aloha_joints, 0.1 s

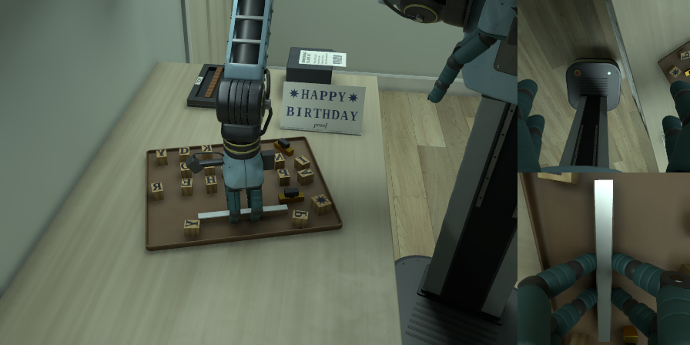R joints -43 117 12 102 -75 54 -17, 426 -417 18, 0 0 -100, -80 -61 0, 9, tips 19 -12 130, 19 13 130, -19 13 130, -19 -12 130. L joints 125 -1 -93 71 -56 98 -16, 404 -80 326, 0 0 -100, 0 -100 0, 112, tips 19 66 131, 19 -66 131, -19 -66 131, -19 66 131. Torso joints 648. Base. Camera 1010 -82 629, -70 -37 -61, -47 88 1
[2.183, -0.021, -1.626, 1.239, -0.969, 1.704, -0.286, 1.00, 0.019, 0.066, 0.131, 0.019, -0.066, 0.131, -0.019, -0.066, 0.131, -0.019, 0.066, 0.131, -0.742, 2.048, 0.203, 1.785, -1.301, 0.936, -0.296, 0.08, 0.019, -0.012, 0.130, 0.019, 0.013, 0.130, -0.019, 0.013, 0.130, -0.019, -0.012, 0.130, 0.648, 0.000, 0.000, 0.000]

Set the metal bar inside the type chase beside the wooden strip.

[2.184, -0.020, -1.626, 1.241, -0.968, 1.704, -0.285, 1.00, 0.019, 0.066, 0.131, 0.019, -0.066, 0.131, -0.019, -0.066, 0.131, -0.019, 0.066, 0.131, -0.712, 2.040, 0.191, 1.797, -1.305, 0.951, -0.293, 0.00, 0.019, 0.002, 0.123, 0.019, -0.009, 0.118, -0.019, -0.010, 0.118, -0.019, 0.010, 0.118, 0.648, 0.000, 0.000, 0.000]
